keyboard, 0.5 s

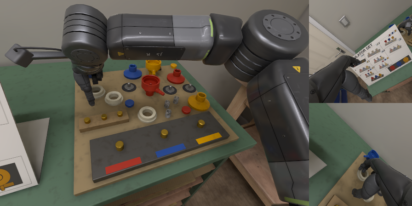R -169 290 333, 0 100 0, -50 0 87, 62, tips 15 9 124, 23 85 125, 6 85 125, -9 40 66, -21 39 60. L -450 12 -40, 0 100 0, 36 0 -93, 96, tips 15 12 123, 21 -106 124, 4 -106 125, -13 -107 122, -28 -104 102. Base. Head -22 30. Camera 345, 6 68 73, 100 -9 0

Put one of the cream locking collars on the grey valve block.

R> d2 r18 w16 e1
